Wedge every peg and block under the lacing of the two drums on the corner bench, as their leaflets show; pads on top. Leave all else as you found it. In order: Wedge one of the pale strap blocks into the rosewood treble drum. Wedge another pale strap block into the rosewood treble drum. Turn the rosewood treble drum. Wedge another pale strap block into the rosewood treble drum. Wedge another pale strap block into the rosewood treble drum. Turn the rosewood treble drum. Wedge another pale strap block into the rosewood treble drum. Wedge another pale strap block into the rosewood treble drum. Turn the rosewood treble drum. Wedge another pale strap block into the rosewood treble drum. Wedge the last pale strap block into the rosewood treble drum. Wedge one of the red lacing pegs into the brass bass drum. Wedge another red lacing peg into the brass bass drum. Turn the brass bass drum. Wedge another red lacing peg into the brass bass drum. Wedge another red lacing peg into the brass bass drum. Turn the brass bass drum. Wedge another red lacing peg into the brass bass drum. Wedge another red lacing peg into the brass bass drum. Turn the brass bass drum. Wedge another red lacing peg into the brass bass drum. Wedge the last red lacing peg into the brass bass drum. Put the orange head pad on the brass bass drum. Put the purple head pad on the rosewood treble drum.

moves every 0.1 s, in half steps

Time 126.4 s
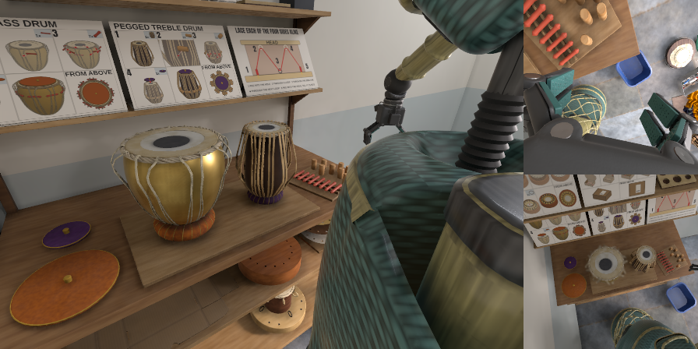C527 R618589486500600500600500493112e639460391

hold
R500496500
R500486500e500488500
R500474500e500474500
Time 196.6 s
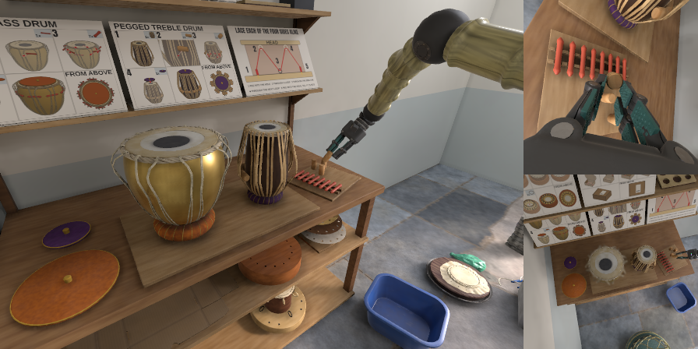C527 R581610517432573492449461577025e607499424

R471490453518496554500
R471490453522500551500
R469490450527504548500
R468488448529508547500
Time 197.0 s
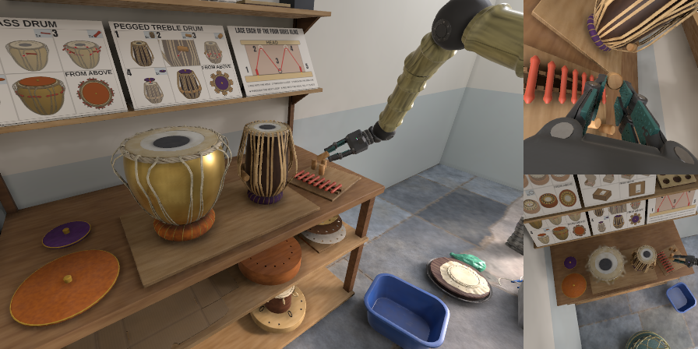C527 R574608506410543504470432567025e619491427

R469488446531514543500
R468488443535520539500
R467488441537524533500
R465488438538530525500
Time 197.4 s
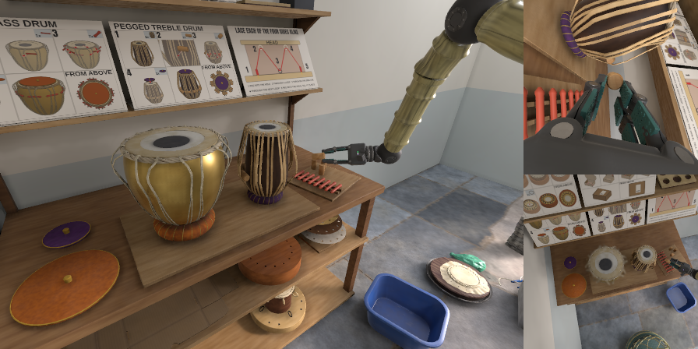C527 R567605494405514527501412548025e627488429

R464488435539534517500
R463488433538538506500
R460488430537540499500
R460488430534540489500
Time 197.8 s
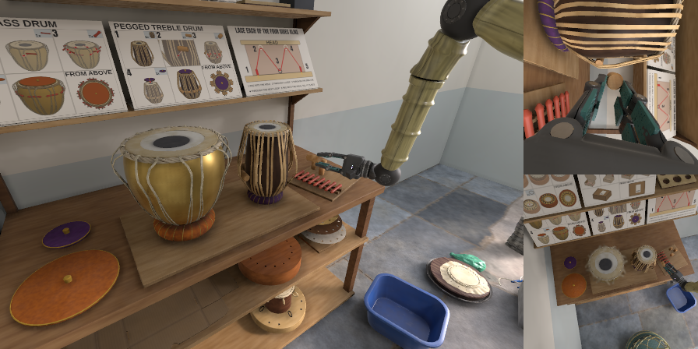C527 R560603481414501552513404524025e621486426

R462488430531540480500
R465490438525534477500
R473492452520526482500e444488466
R483496470513516488500
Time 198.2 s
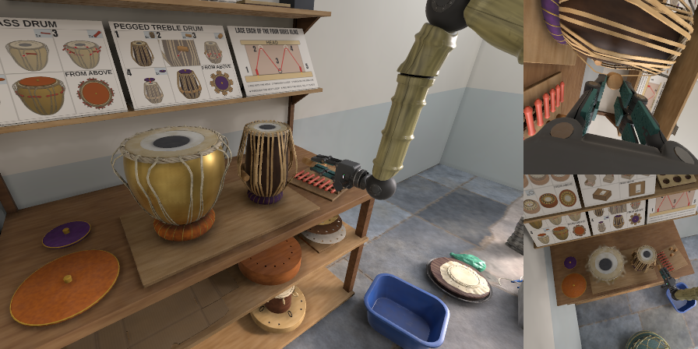C527 R554601468430500572502400502025e607482418

hold
hold
R498498499500500500500
hold
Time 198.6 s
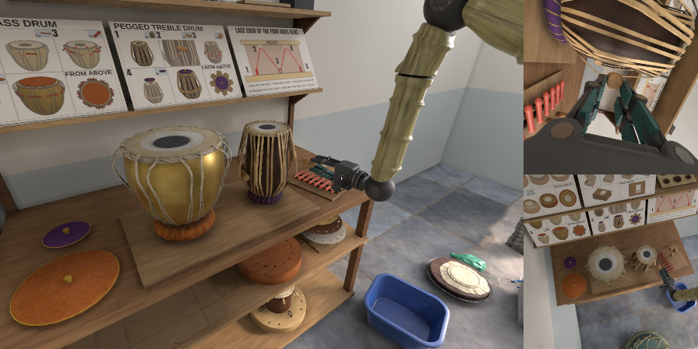C527 R553601466432500574500400500025e605481416

hold
R490498515500504500500
R479498528500506500500
R470502529
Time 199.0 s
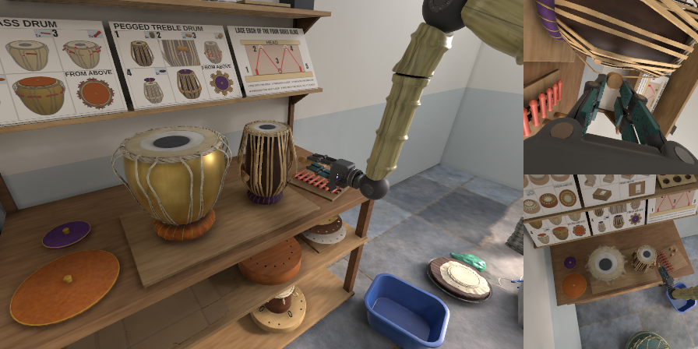C527 R550601470434500575500400500025e604482416

R465502525
R466502522e494508500
R468502518
R473502520
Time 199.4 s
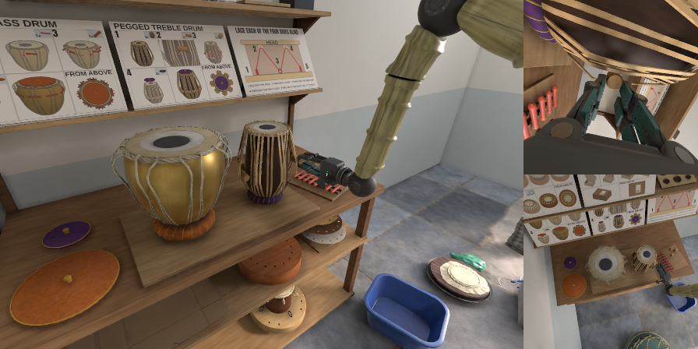C527 R543602475435500576500400500025e602484416

R476502525
R479504528
R483506530
R485512529
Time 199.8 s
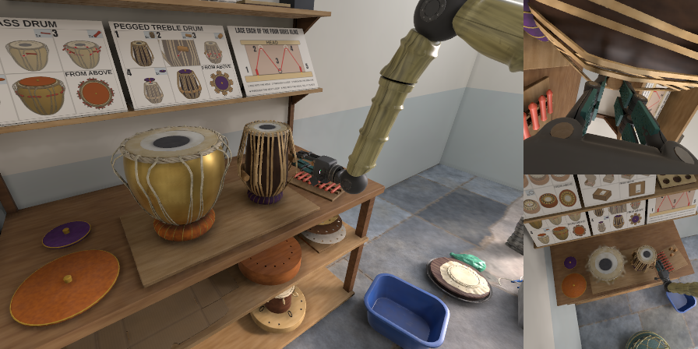C527 R538603482434500575500400500025e600486416

R486520525
R491528518e498532512
R493534512e498534512
R497536507e495534509
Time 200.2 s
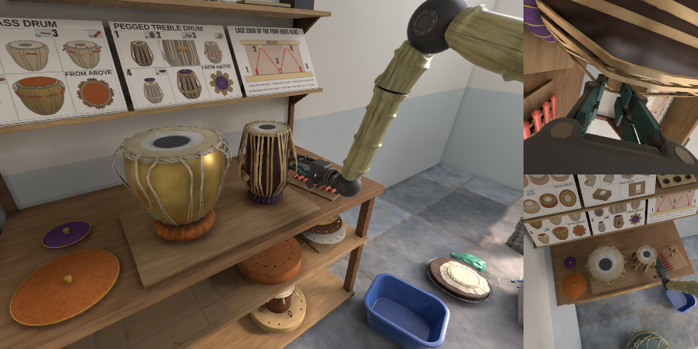C527 R536608485434500576500400500025e599493418

R500538500e493532506
R499522497
hold
hold
hold
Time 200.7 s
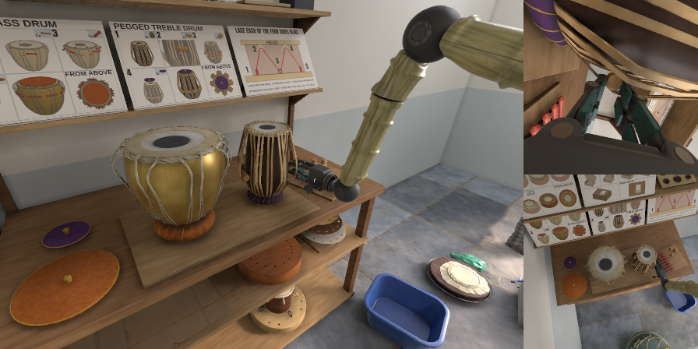C527 R536613486435500576500400500025e598498419

R501500498498500499513
hold
hold
R500498500
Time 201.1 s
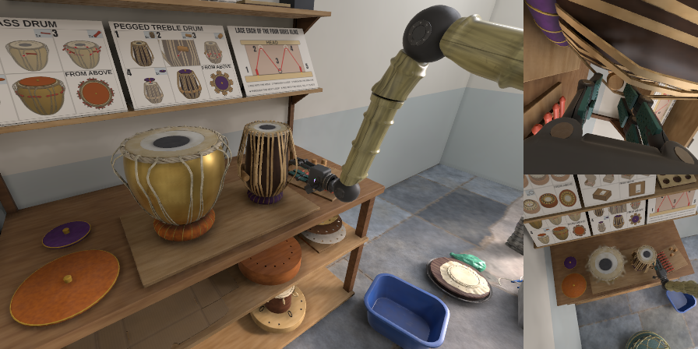C527 R536613485435500576500400500038e598498419

R509498493
R525498477
R548494473
R573486482
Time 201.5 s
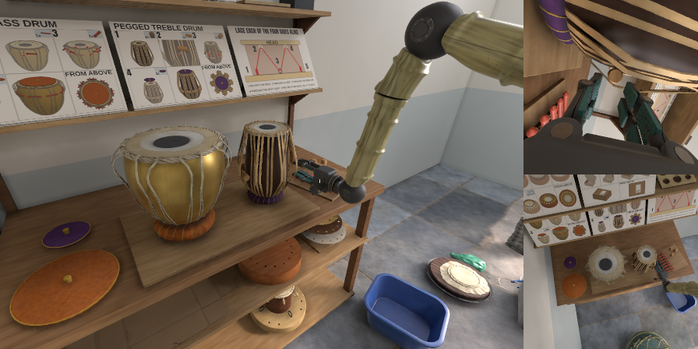C527 R542613482435501576500400501038e600495419

R580484502493502497500e549466516
R573490523476506495500
R557498536462512492500
R538502542452514491500
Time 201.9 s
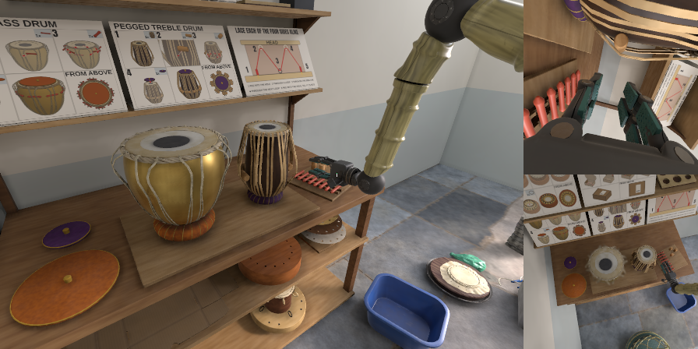C527 R557611486438515577497401516038e611485421

R524506543448516489500
R524506545446518491500
R524508545446518491500e556454499
R524506545447518493500
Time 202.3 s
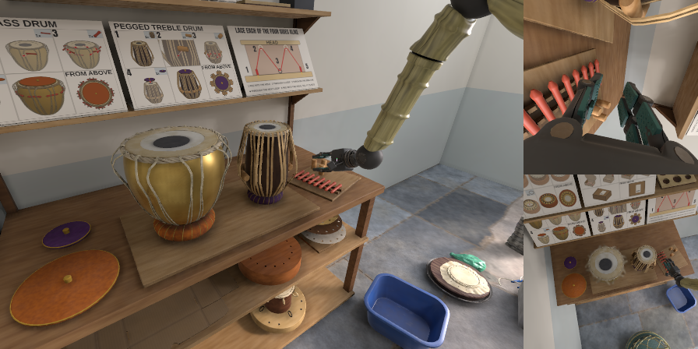C527 R563613496450548572495415553038e623474421

R524506545447518493500
R526508546447520493500
R526506546449522494500
R526506546449522494500
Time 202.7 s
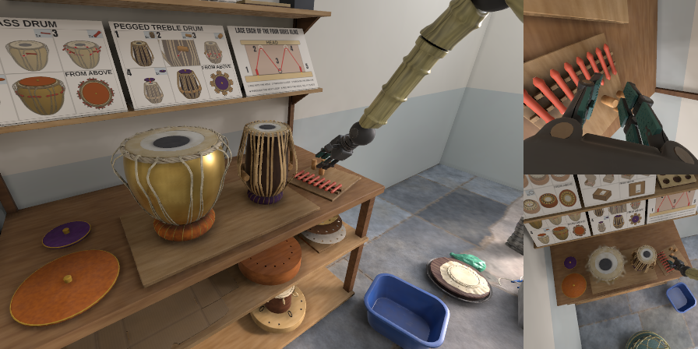C527 R568615506462575555503442581038e631471423

R526506546449522494500
R527508548449524494500
R527506548450522492500
R525506548452522491500
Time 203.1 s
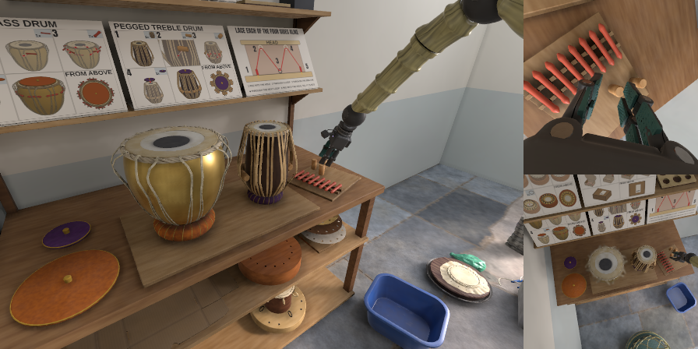C527 R574616517473592528516476596038e632478426

R523504543459520491500
R518504532466516494500
R512502519478510496500
R504500508
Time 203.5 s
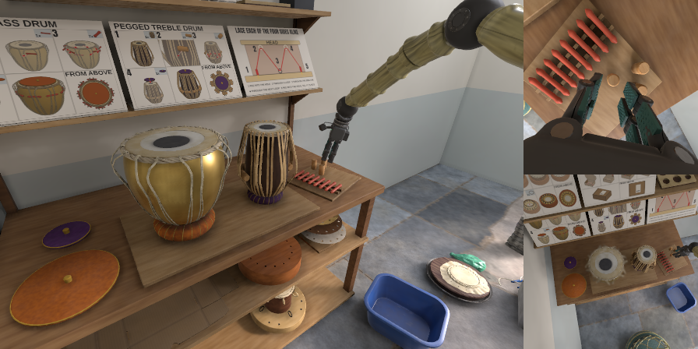C527 R578617525480598506527500596038e629492430

R500498500
hold
hold
R502516501
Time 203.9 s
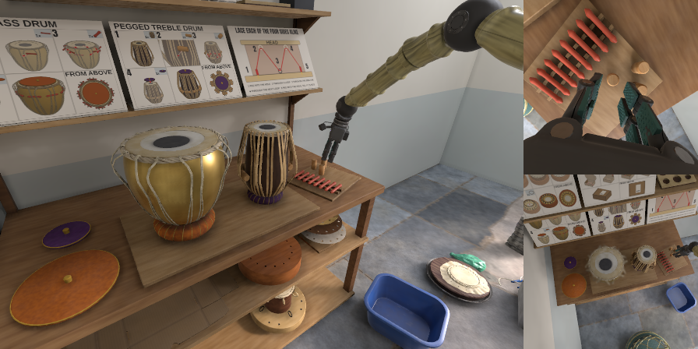C527 R578617525480598506528500596038e629492431

R504532501
R502540501
R502534501500502500500
R503534499
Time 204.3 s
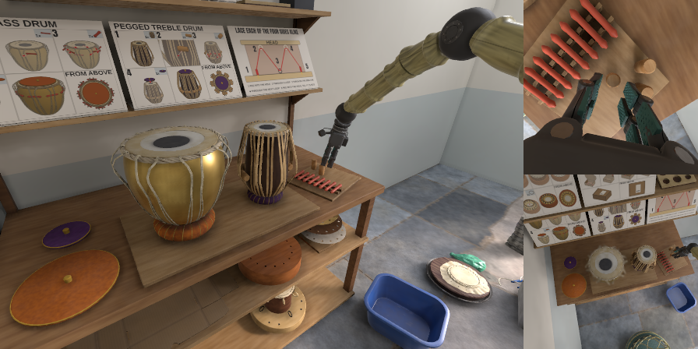C527 R578625525480598506528500596038e628498432

R501528498
R499516497
R498504499
hold
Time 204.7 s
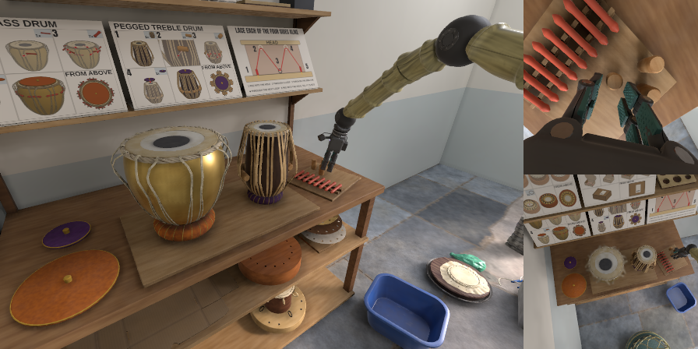C527 R578629525480598506528500596038e628501433

hold
R501498498500500500476
hold
hold
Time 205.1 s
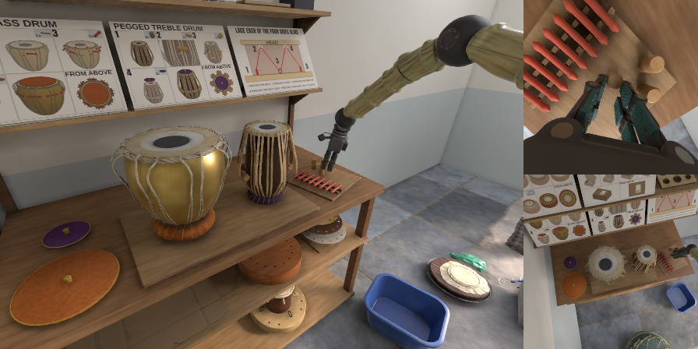C527 R579629525480598506528500596025e628501433

hold
R498494499
R498472499
R499446497e499458487
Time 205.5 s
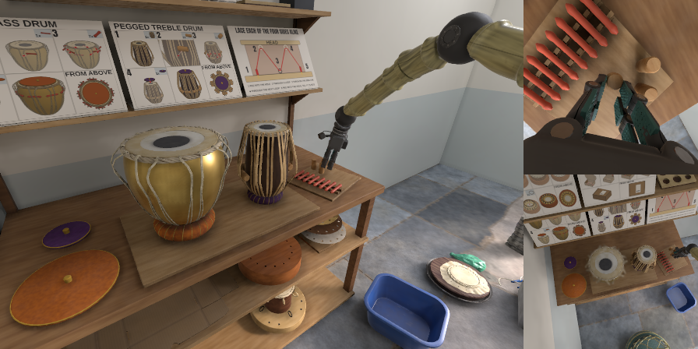C527 R578625526480598506528500596025e628499433

R499426491502500501500
R499422478505500504500
R498440448511504511500
R496468418518508515500
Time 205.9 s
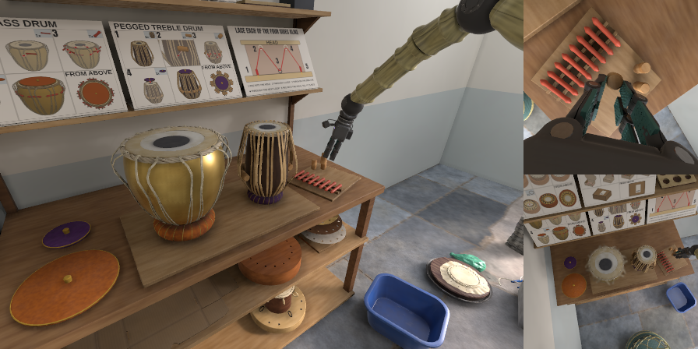C527 R578612518475596513531495595025e632482428

R492482401524508515500
R488484395527508512500
R481486395530506507500
R476488397532506501500
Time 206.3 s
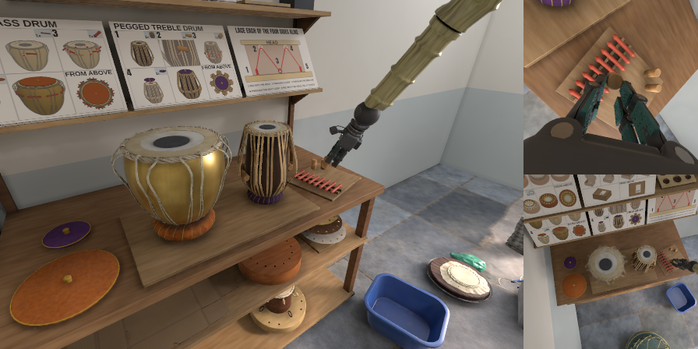C527 R575609495468588535537477590025e637463419

R468488403536504494500e414444434
R462488407538502489500e385458425
R458488412540502483500e365472416
R452488416542500479500e359488414
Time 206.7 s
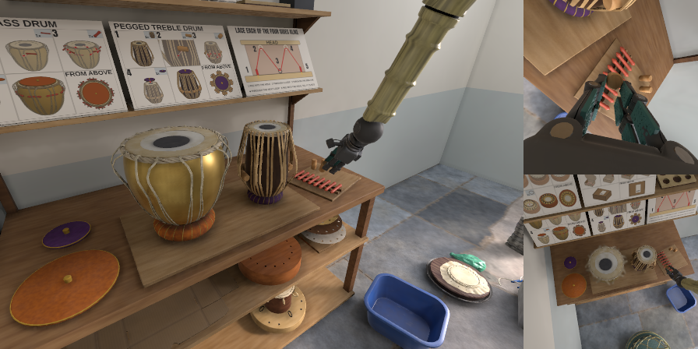C527 R567606475476577560535449579025e615453404

R447490418545498476500e361506414
R441490423548498473500e370524420
R434490424551500472500e385538432
R433490428549500471500e404550449
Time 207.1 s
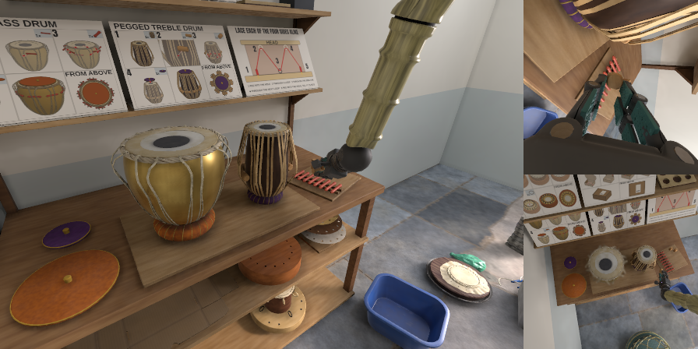C527 R555604458488554583521419555025e589456387

R431492432550502474500e418564469
R429492437551506476500e418576474
R427492439551510478500e408586460
R424492440550514480500e421594473
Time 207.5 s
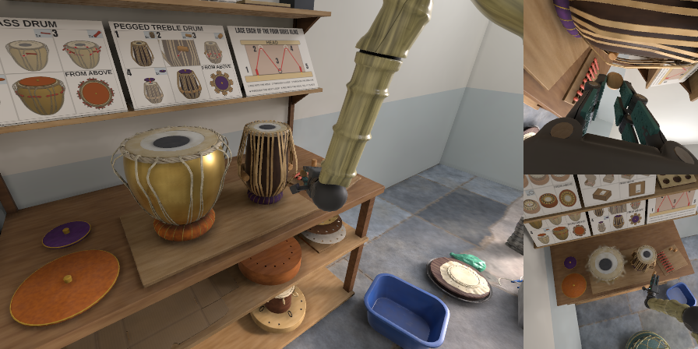C527 R540601444500521598507403521025e571470379

R432494447542512484500e446590495
R452496463532508488500e459570491
R472498479522504493500e467548486
R485500490
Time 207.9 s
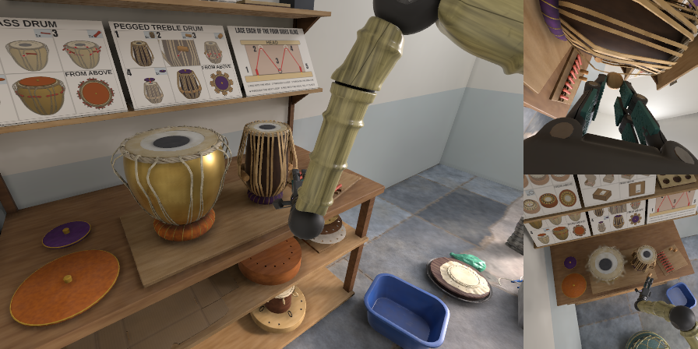C527 R532600437507500600500400500025e561484376

hold
hold
hold
hold
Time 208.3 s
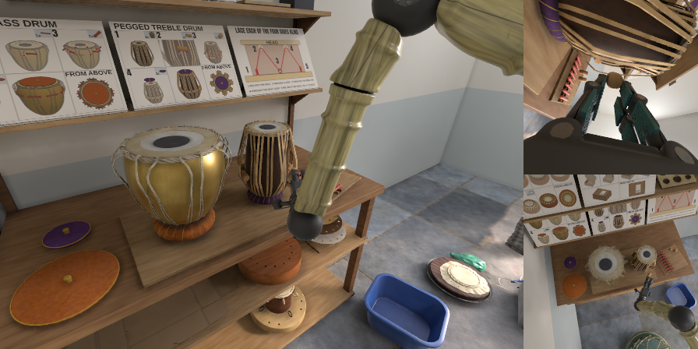C527 R532601437507500600500400500025e561485376

R503502516
R506504536
R502504546
R497504544
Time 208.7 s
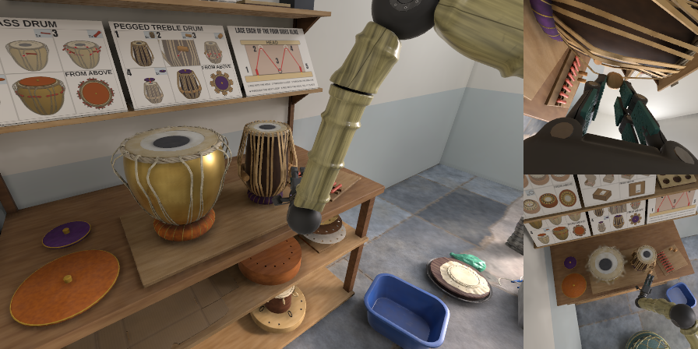C527 R532601443507500600500400500025e562486379

R491502537
R489502534
R496502535500500500500
R502502535
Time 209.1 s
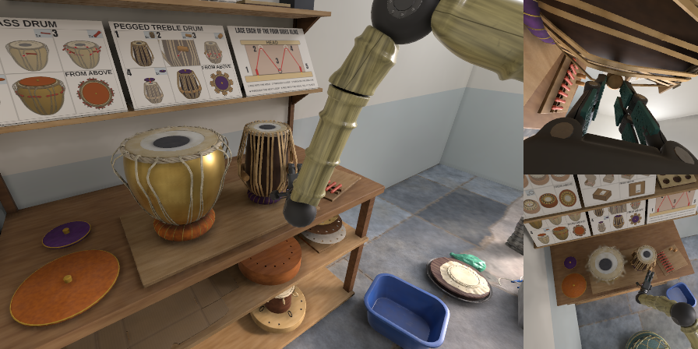C527 R531602451507500600500400500025e563488382

R508506537
R511508534
R510512529
R507518526
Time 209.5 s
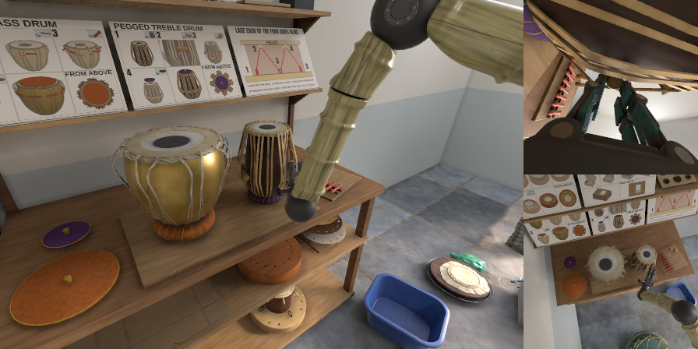C527 R533604459507500600500400500025e565490385

R508528520
R505534515
R502538507
R499536502
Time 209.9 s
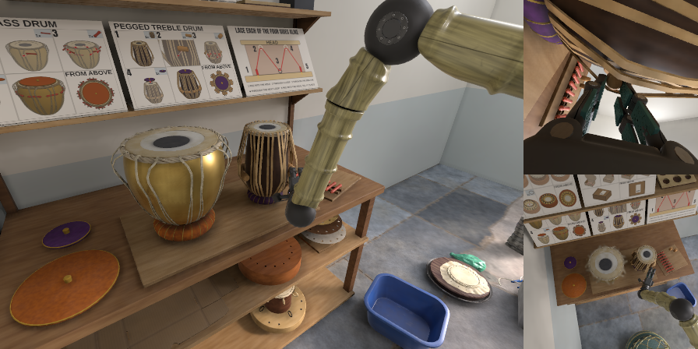C527 R533612462507500600500400500025e564497388

R498522499
hold
R501502498
hold
R501502498500500500513
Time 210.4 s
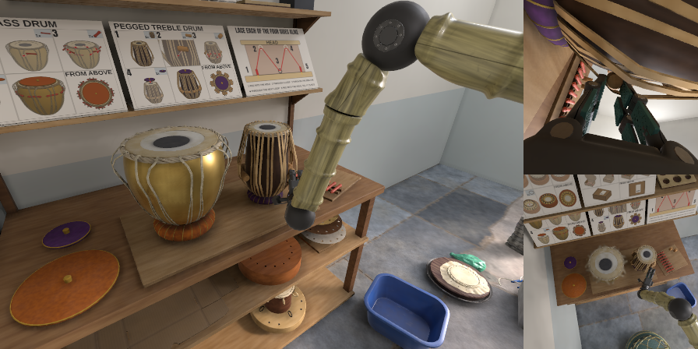C527 R533614462507500600500400500025e563499388

hold
hold
hold
R501498496
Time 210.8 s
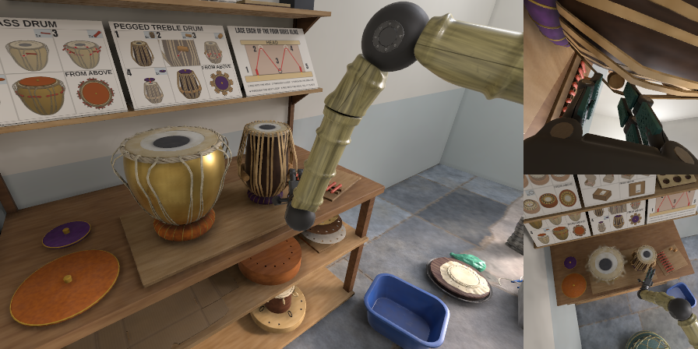C527 R533614462507500600500400500038e563500388

R503498475
R507496453e497488490
R527488438
R550482433499500504500
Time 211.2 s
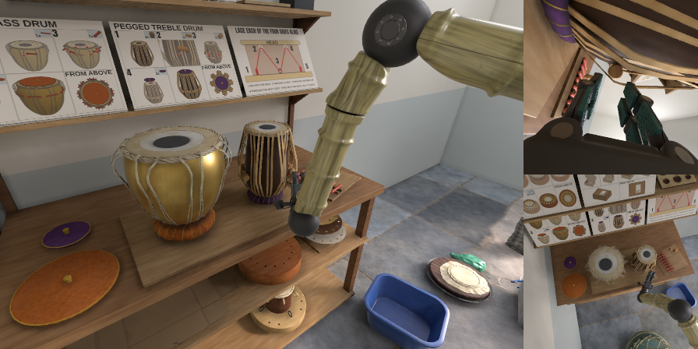C527 R535613455507500600500400500038e563497386

R547474436499498521500
R532472443499498538500
R510474455499498549500
R494480466499498555540
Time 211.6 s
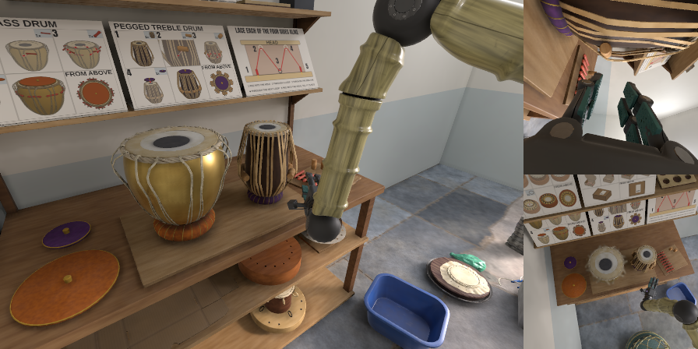C527 R543608441504503600524403502038e566488386

R483482472498498557540e527484525
R476484474498498557540e526490527
R469484480500502558540
R463484484502504558531
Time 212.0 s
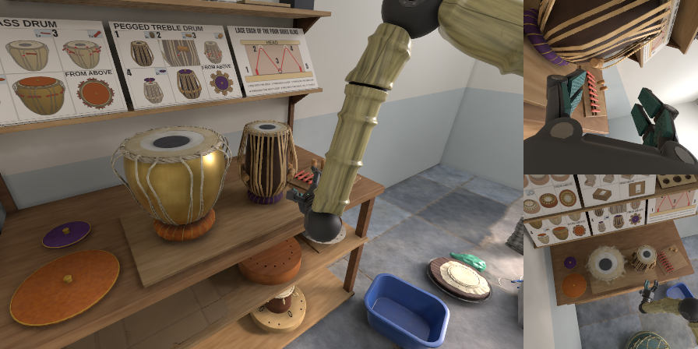C527 R538604435502506600563423503095e571485391

R455486490503504556500
R448486496503504555500
R442486506505506555500
R436486517507506556500
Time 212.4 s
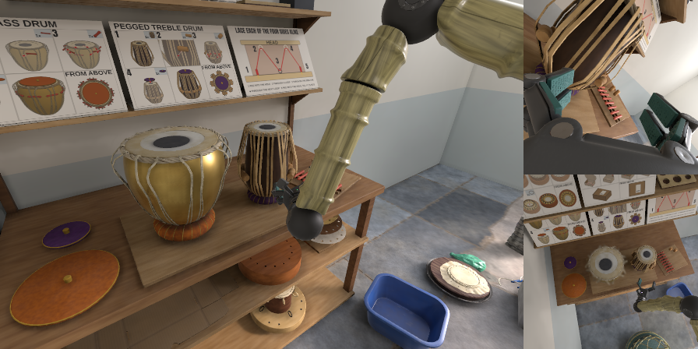C527 R527601434504505600590456499112e573489395

R428486527510508555500
R425486534509508550500
R435486536510506542500
R453490529508504531500
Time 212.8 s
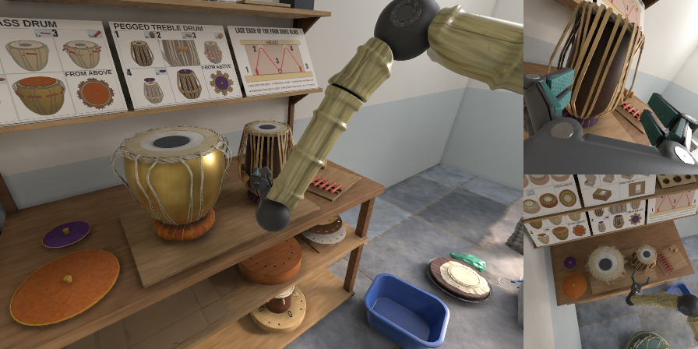C527 R512598441510501600599493490112e572496397

R473494516504500517500
Re502506505
hold
hold
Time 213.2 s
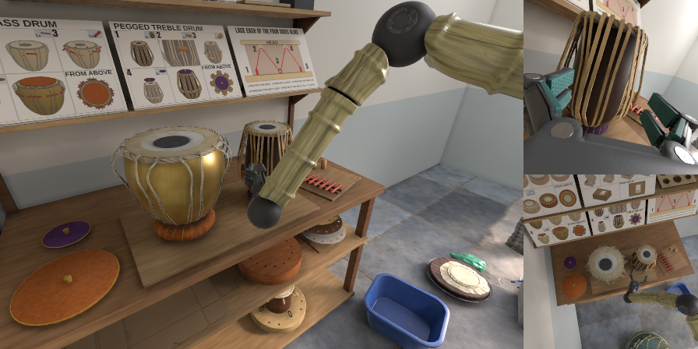C527 R509597443510500599599501490112e572498398

hold
hold
R502498518
R504498536
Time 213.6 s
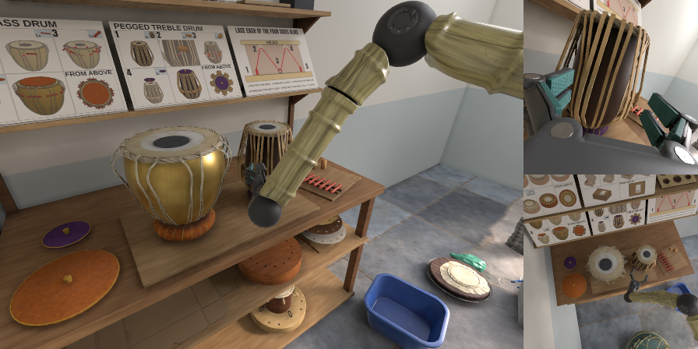C527 R509597446510500600600500490112e572498398

R506500541
R505500538
R502498535
R501498530
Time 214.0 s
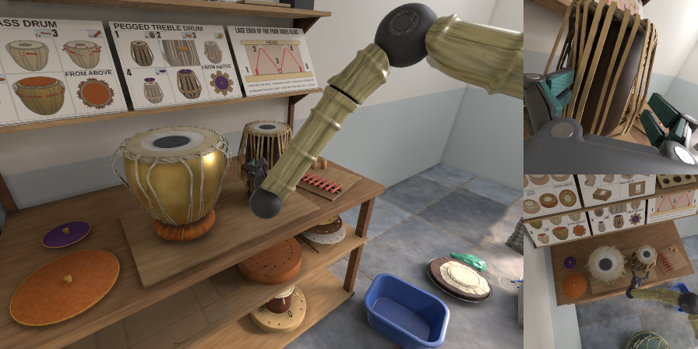C527 R510597454510500600600500490112e574499400

R502500518
hold
hold
R500498500500500500473
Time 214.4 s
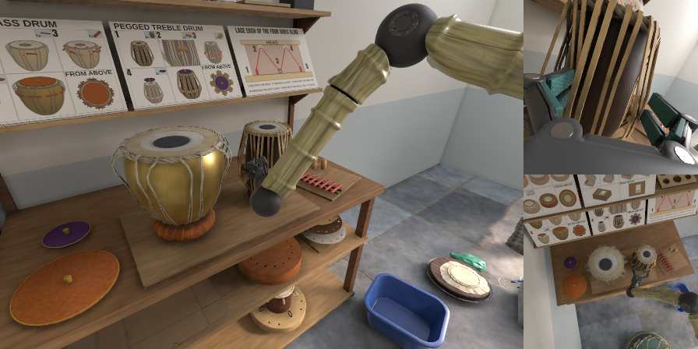C527 R510597456510500600600500490112e575499401

R500500500
hold
hold
R504500501500494500500
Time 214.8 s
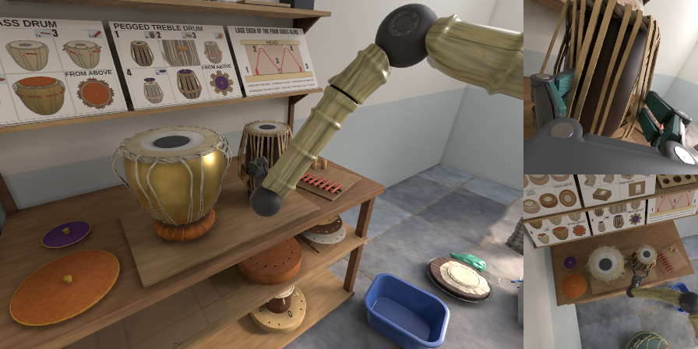C527 R510597456510500600600500490103e575499401

R512498502500482500500
R522500504500470500500
R526500505500462500500
R527500508498462499500
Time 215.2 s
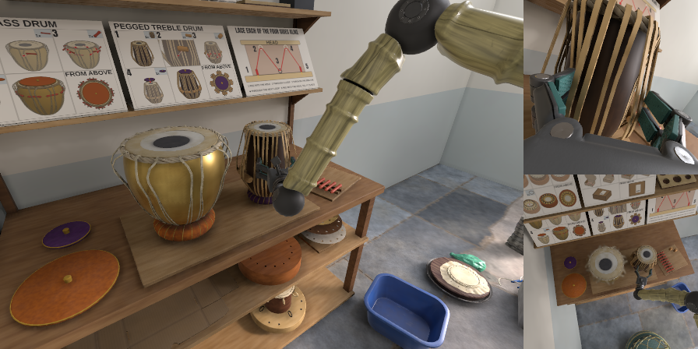C527 R514597457487500599599501513103e580493403

R526500510498462499500
R526500512501462498500
R523500513501462498500
R522500515501462498500
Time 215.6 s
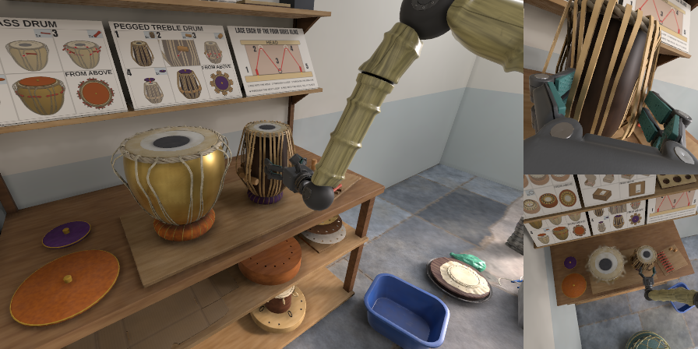C527 R519597460459500591591501541103e588486407

R522500517501464498500e541482522
R521500518501462498500
R520500520501464498500
R518500521501464498500
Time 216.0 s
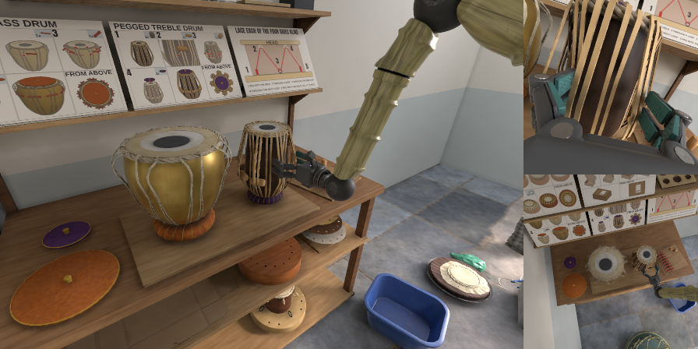C527 R523597463438500578578501562104e596482411

R515500523502464501500
R514500525502462501500
R512500526501462498500
R509500527501464498500
